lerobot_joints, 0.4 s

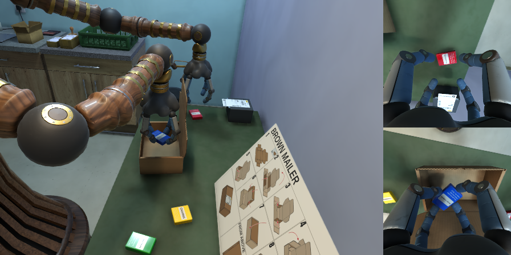R joints 30 67 -89 99 67 -94 25, 653 -43 915, 0 0 -100, 73 68 0, 41, tips 0 -30 179, 42 0 178, 0 30 178, -44 0 178. L joints 34 67 -76 67 64 -92 -18, 833 274 910, 0 0 -100, -69 73 0, 85, tips 0 52 179, 53 0 179, 0 -52 179, -53 0 179. Torso joints 384. Base. Camera 631 -798 1453, 15 82 -55, 99 -13 6
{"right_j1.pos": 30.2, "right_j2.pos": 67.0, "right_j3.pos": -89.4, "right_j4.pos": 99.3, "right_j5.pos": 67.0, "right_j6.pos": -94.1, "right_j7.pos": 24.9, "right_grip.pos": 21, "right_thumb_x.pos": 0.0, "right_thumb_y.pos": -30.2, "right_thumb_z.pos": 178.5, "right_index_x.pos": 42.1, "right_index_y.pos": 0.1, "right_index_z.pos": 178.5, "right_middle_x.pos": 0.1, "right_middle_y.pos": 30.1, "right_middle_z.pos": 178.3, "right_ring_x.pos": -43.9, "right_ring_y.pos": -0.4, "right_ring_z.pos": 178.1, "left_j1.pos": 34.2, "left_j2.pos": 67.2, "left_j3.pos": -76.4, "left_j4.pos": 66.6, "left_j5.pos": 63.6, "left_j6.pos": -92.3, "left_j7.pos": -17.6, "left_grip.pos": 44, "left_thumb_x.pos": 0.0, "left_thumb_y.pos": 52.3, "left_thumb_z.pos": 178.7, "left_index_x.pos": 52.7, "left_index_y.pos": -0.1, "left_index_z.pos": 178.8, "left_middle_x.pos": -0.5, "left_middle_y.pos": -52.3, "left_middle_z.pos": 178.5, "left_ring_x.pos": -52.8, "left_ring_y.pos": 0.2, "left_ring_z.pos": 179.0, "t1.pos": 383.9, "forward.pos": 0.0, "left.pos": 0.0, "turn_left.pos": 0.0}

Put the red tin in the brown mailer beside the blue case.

{"right_j1.pos": 30.1, "right_j2.pos": 65.2, "right_j3.pos": -90.6, "right_j4.pos": 97.4, "right_j5.pos": 65.1, "right_j6.pos": -92.4, "right_j7.pos": 24.2, "right_grip.pos": 13, "right_thumb_x.pos": 0.0, "right_thumb_y.pos": -20.3, "right_thumb_z.pos": 174.1, "right_index_x.pos": 28.1, "right_index_y.pos": -1.6, "right_index_z.pos": 173.5, "right_middle_x.pos": 0.2, "right_middle_y.pos": 16.7, "right_middle_z.pos": 172.1, "right_ring_x.pos": -29.7, "right_ring_y.pos": -0.5, "right_ring_z.pos": 173.5, "left_j1.pos": 33.9, "left_j2.pos": 67.0, "left_j3.pos": -77.1, "left_j4.pos": 65.6, "left_j5.pos": 63.7, "left_j6.pos": -91.3, "left_j7.pos": -24.5, "left_grip.pos": 43, "left_thumb_x.pos": 0.0, "left_thumb_y.pos": 51.4, "left_thumb_z.pos": 178.7, "left_index_x.pos": 51.8, "left_index_y.pos": -0.2, "left_index_z.pos": 178.7, "left_middle_x.pos": -0.5, "left_middle_y.pos": -51.3, "left_middle_z.pos": 178.5, "left_ring_x.pos": -51.8, "left_ring_y.pos": 0.2, "left_ring_z.pos": 179.0, "t1.pos": 383.8, "forward.pos": 0.0, "left.pos": 0.0, "turn_left.pos": 0.0}
